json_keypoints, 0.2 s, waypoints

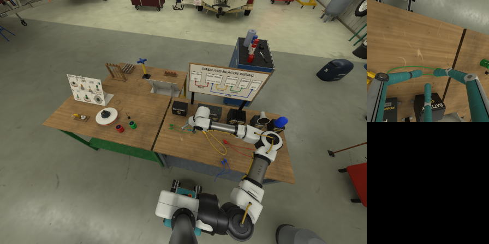R 532 101 248, 10 36 -93, 33 86 38, 28, tips 0 -21 200, 18 10 200, -18 10 200. Base. Camera 45 11 1123, 52 12 -84, 22 -97 0
{"arm": {"points": [519.5, 57.7, 358.9, 524.0, 80.4, 238.7, 540.1, 122.2, 256.9], "thumb": [0.0, -20.6, 199.8], "index": [18.1, 10.2, 199.8], "middle": [-17.7, 10.0, 199.8]}, "base": [0.0, 0.0, 0.000]}

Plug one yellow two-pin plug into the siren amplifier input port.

{"arm": {"points": [527.7, -8.1, 312.9, 538.1, 41.8, 201.6, 563.0, 73.2, 228.5], "index": [18.0, 10.2, 199.8], "middle": [-17.7, 9.9, 199.8]}}
